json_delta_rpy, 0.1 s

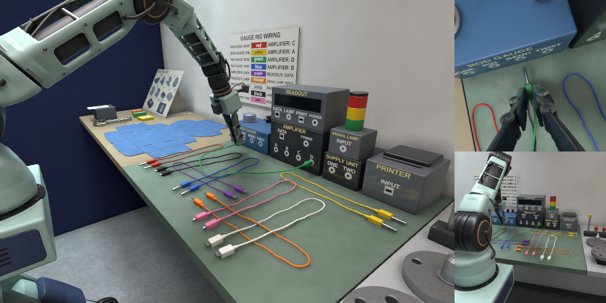R 697 203 60, 33 0 -94, -1 -100 -1, 12. Base. Camera 131 -537 355, 54 77 -35, 81 -58 -3

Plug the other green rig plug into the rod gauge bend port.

{"arm": {"position": {"x": 2.1, "y": 0.8, "z": 0.1}, "grip": 0.00}}
